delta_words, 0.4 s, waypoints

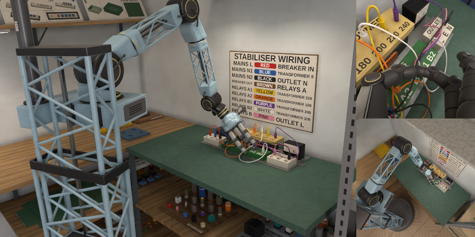R 327 595 1520, 65 70 -29, -28 -13 -95, 0, tips 0 -8 156, 30 95 176, 0 8 161, -30 95 176. Camera 1505, -1 29 96, 100 5 0

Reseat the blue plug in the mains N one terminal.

R down 2 tipright 1t500513491i500501499m500473481r500500500
